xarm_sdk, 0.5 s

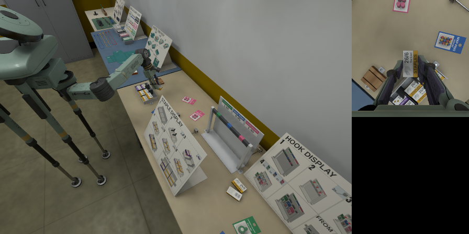R 779 84 110, 29 -6 -96, -48 -87 -9, 35. Base. Camera 799 -942 847, 8 68 -73, 99 -13 -2
arm.set_servo_cartesian([779.2, 84.1, 109.9, -174.6, -16.1, -30.4])
arm.set_gripper_position(248)
base.move(0.0, 0.0, 0.0)

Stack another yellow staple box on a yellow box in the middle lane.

arm.set_servo_cartesian([701.1, 127.4, 95.0, -179.5, -18.3, -63.8])
arm.set_gripper_position(0)
base.move(0.1, 0.0, 0.0)
